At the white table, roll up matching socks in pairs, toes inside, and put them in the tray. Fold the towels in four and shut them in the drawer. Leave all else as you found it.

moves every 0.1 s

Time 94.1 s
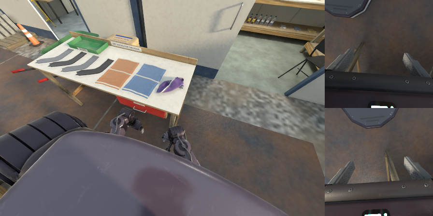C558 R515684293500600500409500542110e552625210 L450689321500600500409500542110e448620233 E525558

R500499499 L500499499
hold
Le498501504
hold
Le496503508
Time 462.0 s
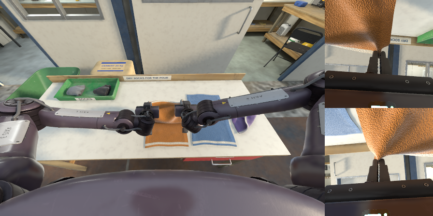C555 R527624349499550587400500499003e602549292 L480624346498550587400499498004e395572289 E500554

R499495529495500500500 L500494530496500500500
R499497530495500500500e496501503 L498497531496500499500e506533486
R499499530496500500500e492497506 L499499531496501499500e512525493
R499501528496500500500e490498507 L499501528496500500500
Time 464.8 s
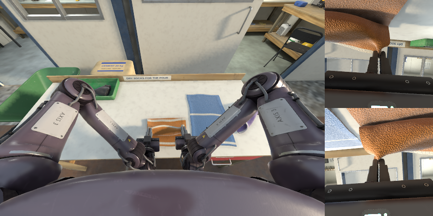C555 R528643315499537593400500499003e576560305 L480643313498537593400500498004e428566307 E500554

hold
hold
hold
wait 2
R500499501 L500499501 B499500500
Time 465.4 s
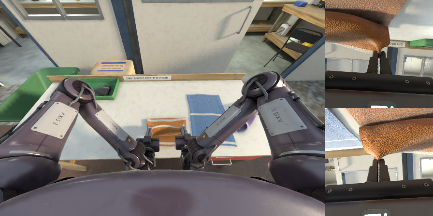C555 R528643315499537593400500499003e576560305 L480643313498537593400500498004e427566307 E500554

R500499503 L500499503 B497500500
R500500505 L500499505 B494500500
R500500506 L500499506 B492500500
R500499508 L500499508 B490500500
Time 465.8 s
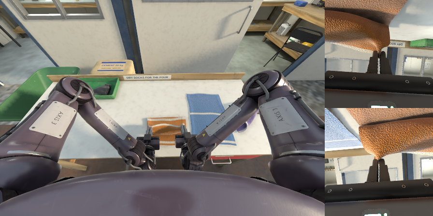C555 R528643318499537593400500499003e576558305 L480643315498537593400500498004e427565306 E500554

R500499510 L500500510 B488500500
R500499512 L499500512 B487500500
R500499513 L499499513 B486500500
R499499514 L500499514 B485500500
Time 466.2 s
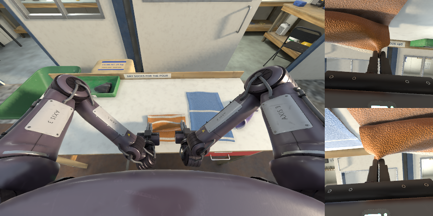C555 R528643324499537593400500499003e576555306 L480643321498537593400500498004e425563307 E500554

R499499514 L500500514 B485500500
R500499513 L500499513 B486500500
R500500513 L500499513 B486500500
R500500512 L500500512 B487500499
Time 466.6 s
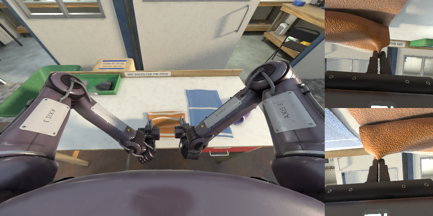C555 R528643330499537593400500499003e575552306 L481643328498537593400500498004e423561307 E500554

R500499510 L499499510 B489500499
R500499508 L500499508 B491500500
R500499506 L500500506 B493500501
R499499503 L500500504 B495500500
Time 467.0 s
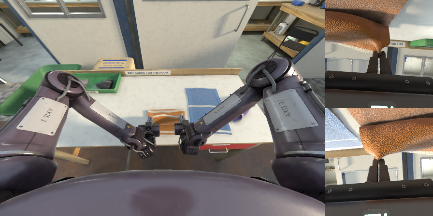C555 R528643334499537593400500499003e574550307 L481643332498537593400500498004e423559307 E500554

R499499501
hold
hold
hold
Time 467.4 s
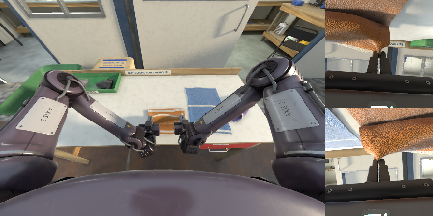C555 R528643335499538593400500499003e574550306 L481643332498537593400500498004e422559306 E500554

hold
hold
hold
hold
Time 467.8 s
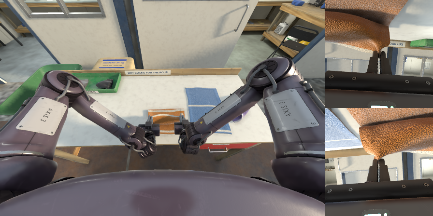C555 R528643334499537593400500499003e574550306 L481643332498537593400500498004e422559306 E500554

hold
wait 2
Le496504498
Le493508497
Le493510497
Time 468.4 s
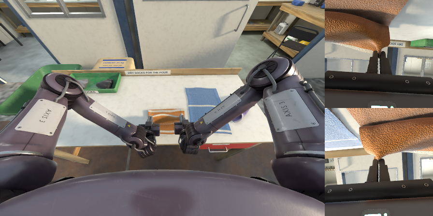C555 R528643334499537593400500499003e574549306 L481643332498537593400500498004e421561306 E500554

Le493512496
Le495512496
Le496512496
Le497513496
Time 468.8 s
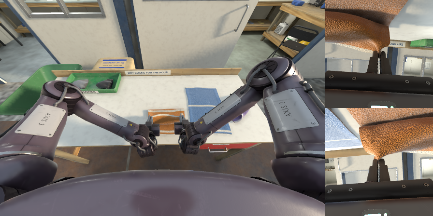C555 R528643335499537593400500499003e574549306 L481643332498537593400500498004e419566304 E500554

Le497514496
Le498512496
hold
hold
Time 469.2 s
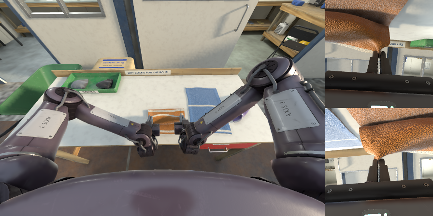C555 R528643334499537593400500499003e574550306 L481643332498537593400500498004e417571302 E500554

hold
hold
R500496504 L500495504
R500491511499500500500 L500491510499500500500
R499485518498500500500 L499486518498500500500e494477503
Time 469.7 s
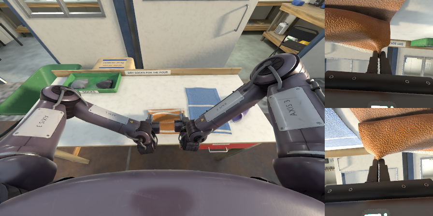C555 R528640338499539592400500499003e575547306 L481640336498539592400500498004e416569303 E500554

R499481523497500500500 L499481524498500500500e491470502
R499479526497500500500e516477492 L499479526497500500500e486475499
R499479527498499500500e522483489 L499479526497500500500e484481496
R499480527498499500500e525493488 L499479526497500500500e484487494
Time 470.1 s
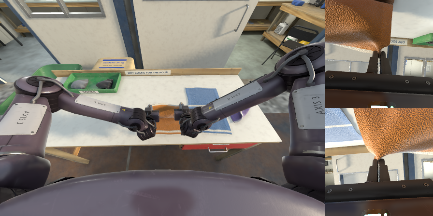C555 R528632350499542591400500499003e584539302 L480632348498542591400500498004e410560302 E500554

R499481528497499500500e527502487 L500480528497501500500e485492494
R498484530496500500500e526512488 L500484530496501500500e490496495
R499488531496500500500e523519490 L499488531496500499500
R500490532495500500500e518522491 L499490532496500499500
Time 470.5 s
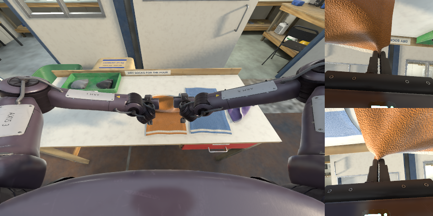C555 R527626364499548588400500499003e595544296 L480626361499548588400500498004e405558300 E500554

R500491532495500500500e508517497 L500491532495500500500
R500493532495500500500 L499492532495500500500
R498495532495499499500 L498495532495500500500
R498498532495499499500 L499498532495500500500
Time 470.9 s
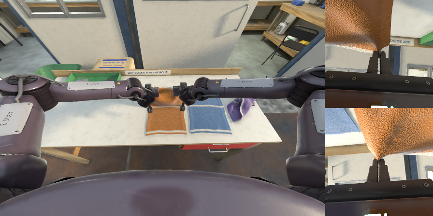C555 R527623377498554584400500498003e596548296 L480623375499554584400500498004e407557300 E500554

R499500530496500500500e484500510 L499501530495500500500e512497507
R500501523497500500500 L499501523497500500500e512495506
R500500514498500500500 L499499515498500500500
R500499501 L500500501
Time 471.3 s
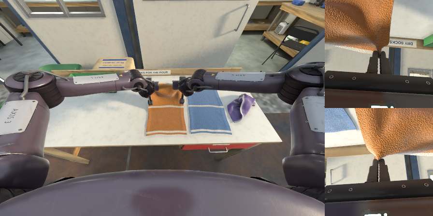C555 R527624388498558581400500498003e591548298 L479624385499559581400500498004e411555302 E500554

R499499490 L500499489
R500499480501500500500 L500499480502500500500
R501500474502500500500 L500500474
R501501472 L500501471502500500500
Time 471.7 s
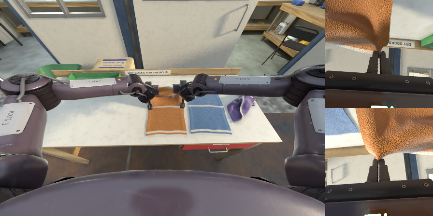C555 R527624379498557582400500498003e594549297 L480624377499557582400500499004e408557301 E500554

R501501472502500500500e507500495 L501501472502500500500e495503497
R500502472503500500500e505499497 L501503472503499500500e498502499
R500504472503500500500e505501496 L500504473503499501500
R501506473503500499500e503501498 L500506473503500501500
